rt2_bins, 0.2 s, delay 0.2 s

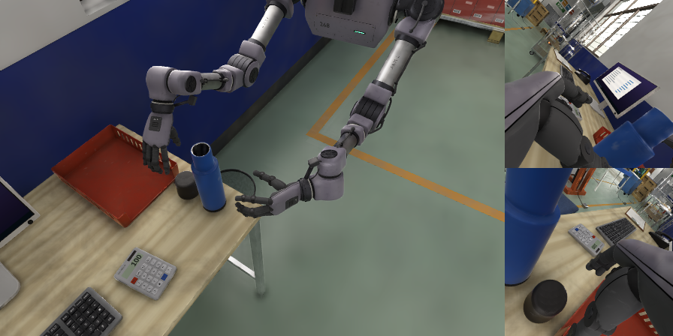R 723 -279 902, 0 0 -100, 97 26 0, 96, tips 15 -9 124, 25 101 126, 5 103 125, -16 103 122, -39 98 105. L 719 -12 907, 9 -100 -4, -99 -8 -7, 94, tips 15 8 124, 25 -98 127, 5 -103 125, -16 -102 122, -38 -96 106. Camera 1162 299 1656, -53 -35 -78, -49 87 -6

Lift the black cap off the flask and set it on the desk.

0 128 128 129 128 128 128 0 128 128 128 128 128 128 128 128 128 128 128 128 128 128 128 128 128 128 128 128 128 5 128 128 128 128 128 128 128 128 128 128 128 128 128 128 128
